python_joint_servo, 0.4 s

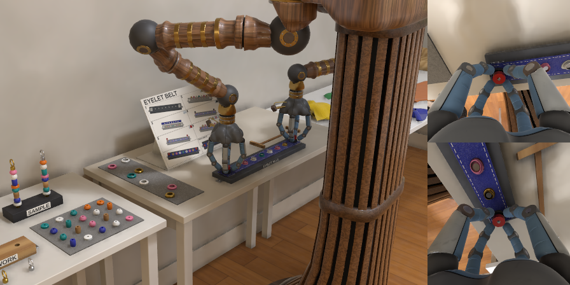R joints 94 67 -132 138 43 -84 128, 338 -321 52, 0 0 -100, 31 -95 0, 35, tips 0 -27 179, 27 0 179, 0 28 178, -27 0 179. L joints 29 90 -138 131 54 -56 -127, 387 119 52, 0 0 -100, 50 -86 0, 36, tips 0 28 179, 27 0 179, 0 -27 179, -27 0 179. Torso joints 479. Base. Camera -725 1727 942, 55 -75 -38, -81 -59 1
right.servo_j([1.635, 1.162, -2.304, 2.409, 0.751, -1.458, 2.240])
right.gripper.move(0.035)
right.move_thumb(0.000, -0.027, 0.179)
right.move_index(0.027, 0.000, 0.179)
right.move_middle(0.000, 0.028, 0.178)
right.move_ring(-0.027, 0.000, 0.179)
left.servo_j([0.509, 1.574, -2.408, 2.290, 0.943, -0.974, -2.208])
left.gripper.move(0.036)
left.move_thumb(0.000, 0.028, 0.179)
left.move_index(0.027, 0.000, 0.179)
left.move_middle(0.000, -0.027, 0.179)
left.move_ring(-0.027, 0.000, 0.179)
torso.move(0.479)
base.move(0.000, 0.000, 0.000)

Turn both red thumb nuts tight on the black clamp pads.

right.servo_j([1.418, 1.384, -2.386, 2.408, 0.797, -1.220, 1.585])
right.gripper.move(0.036)
right.move_ring(-0.027, 0.000, 0.178)
left.servo_j([0.691, 1.389, -2.285, 2.290, 0.923, -1.195, -1.507])
left.gripper.move(0.035)
